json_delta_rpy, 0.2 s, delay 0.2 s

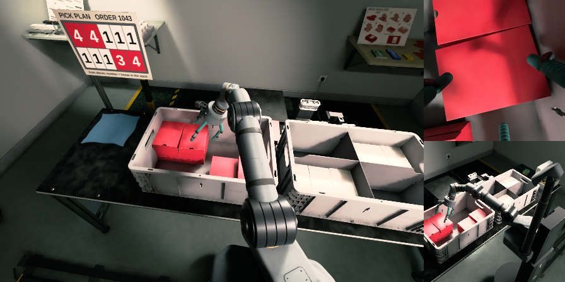R 677 360 151, 0 45 -89, 85 48 24, 128. Base. Head 10 49. Camera 17 182 871, 65 12 -75, 17 -98 0

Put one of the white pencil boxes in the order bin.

{"arm": {"position": {"x": -4.6, "y": -8.8, "z": 32.5}, "rotation": {"roll": -2.0, "pitch": -0.2, "yaw": -0.1}}}
